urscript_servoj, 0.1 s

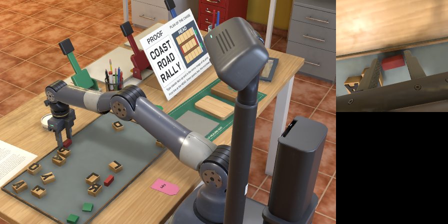R joints 0 77 20 0 82 -6, 741 3 34, 1 0 -100, 11 -99 0, 46. Torso joints 445. Base. Camera -411 1003 1189, 46 -68 -57, -83 -56 0
servoj([-0.0033, 1.3481, 0.3485, 0.0025, 1.4361, -0.1071])
rq_move(149)
set_torso([0.445])
set_base([0.000, 0.000, 0.0000])

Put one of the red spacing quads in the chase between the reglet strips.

servoj([-0.0042, 1.3470, 0.3506, 0.0022, 1.4360, -0.1063])
rq_move(174)
